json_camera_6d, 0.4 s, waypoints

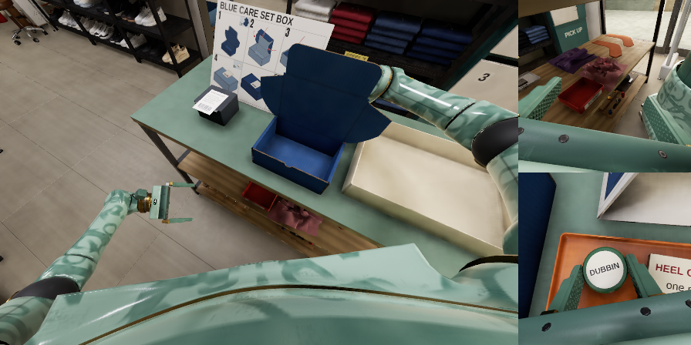R 225 -185 638, -56 31 77, 19 -86 48, 56. L -248 107 623, 96 4 28, 3 97 -23, 110. Base. Camera 1289, 0 -49 -87
{"right": {"position": [0.225, -0.185, 0.638], "rotation": [-0.804, -0.415, -0.425, 0.188, -0.856, 0.481], "gripper": 0.056}, "left": {"position": [-0.248, 0.107, 0.623], "rotation": [0.281, -0.227, -0.932, 0.026, 0.973, -0.229], "gripper": 0.110}, "base": [0.000, 0.000, 0.000]}

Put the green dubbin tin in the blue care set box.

{"right": {"position": [0.224, -0.224, 0.579], "rotation": [-0.807, -0.489, -0.330, 0.305, -0.825, 0.476], "gripper": 0.046}, "left": {"position": [-0.248, 0.107, 0.622], "rotation": [0.281, -0.227, -0.932, 0.026, 0.973, -0.229], "gripper": 0.110}, "base": [0.000, 0.000, 0.001]}
